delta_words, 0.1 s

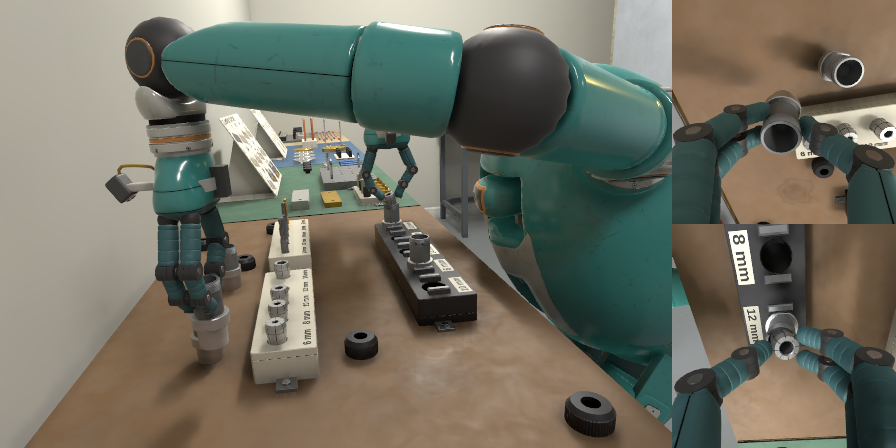R 93 198 920, 0 100 0, -100 0 -5, 20, tips 0 -19 145, 12 19 146, -12 18 146. L -154 193 458, 0 100 0, 14 0 99, 23, tips 0 20 145, 12 -20 146, -12 -21 147. Base. Camera 1175, -2 27 96, 100 7 0

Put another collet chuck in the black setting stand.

R left 32 up 12 near 17 cw 2 open 17t500489500i500509500m500509500 L right 32 up 16 away 38 ccw 2 close 15t500486495i500510496m500513496 B500500500
